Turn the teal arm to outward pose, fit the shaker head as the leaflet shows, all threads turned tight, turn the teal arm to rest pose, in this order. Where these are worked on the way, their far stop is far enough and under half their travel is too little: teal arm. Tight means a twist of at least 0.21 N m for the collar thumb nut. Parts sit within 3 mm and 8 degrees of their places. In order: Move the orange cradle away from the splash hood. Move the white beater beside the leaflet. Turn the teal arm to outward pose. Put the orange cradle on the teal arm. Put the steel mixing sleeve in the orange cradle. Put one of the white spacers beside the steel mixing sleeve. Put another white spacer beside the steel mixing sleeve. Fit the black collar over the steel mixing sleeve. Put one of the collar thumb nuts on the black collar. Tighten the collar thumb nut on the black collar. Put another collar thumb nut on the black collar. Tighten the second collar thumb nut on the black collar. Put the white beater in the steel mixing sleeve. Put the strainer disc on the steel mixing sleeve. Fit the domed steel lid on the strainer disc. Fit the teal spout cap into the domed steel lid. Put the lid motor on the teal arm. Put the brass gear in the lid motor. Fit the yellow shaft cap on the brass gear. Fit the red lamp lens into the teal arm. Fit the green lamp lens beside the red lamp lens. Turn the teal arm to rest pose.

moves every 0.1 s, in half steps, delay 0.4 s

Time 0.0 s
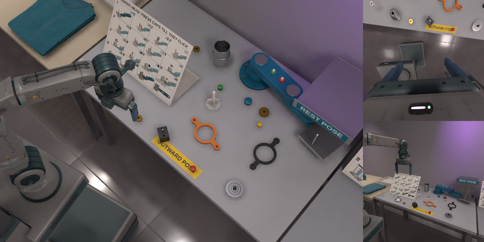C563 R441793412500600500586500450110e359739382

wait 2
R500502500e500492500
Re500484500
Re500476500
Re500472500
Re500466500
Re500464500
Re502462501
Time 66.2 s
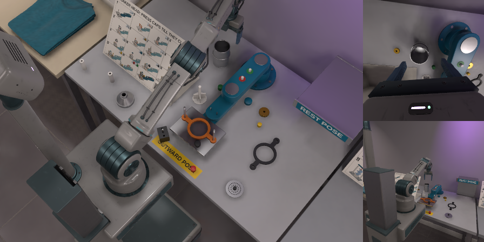C563 R536846525500600499585499447093e497775447

R500500500
hold
hold
R498488499
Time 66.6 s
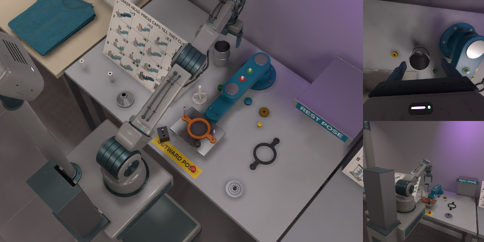C563 R536852526501600499584499447093e497780449

R493476500
R484480499502500501500
R478494498
R482510498
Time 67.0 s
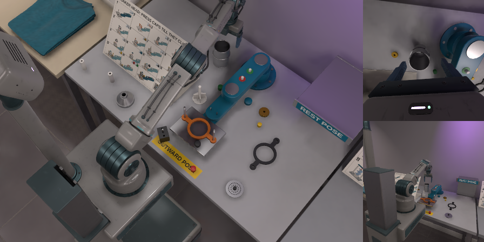C563 R536852526501600499585499447093e497780449

R491518499
R496516500
hold
hold
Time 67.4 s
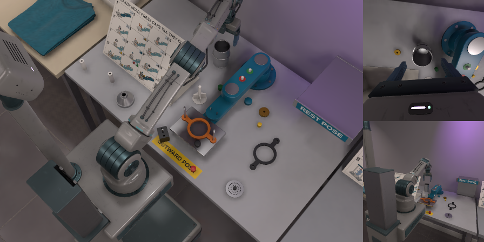C563 R533849526500600500585500447093e496776447

hold
R500520500
R501538498e512518500
R501554498
R501556498
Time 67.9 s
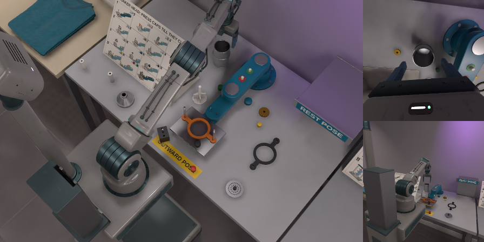C563 R532852526500600500585500447093e496775447

R498546499
R497532501
R500516500
hold
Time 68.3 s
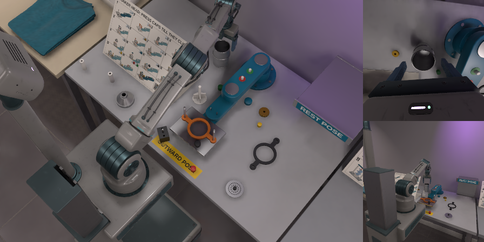C563 R532859526500600500585500447093e498778448

hold
R500500500500500500460
R500500500500500500460
R500500500500500500460
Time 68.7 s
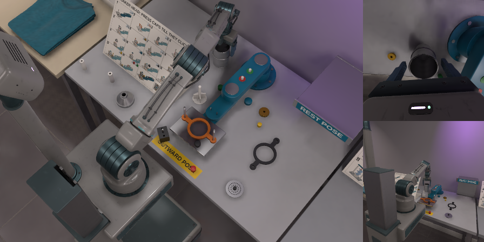C563 R532866526500600500585500447093e498782449

R500500500500500500490
R500500500500500500490
R500500500500500500490
hold
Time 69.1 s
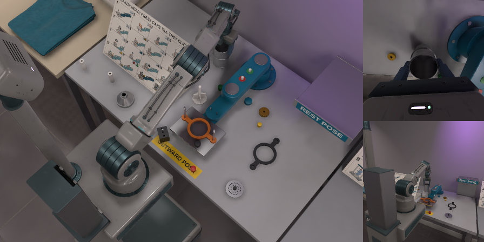C563 R532866526500600500585500447070e498782449

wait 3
R500488500
R498476499
R499454497
R498436492500502500500
R494418480
R490408465500502500500
R485414443500504500500
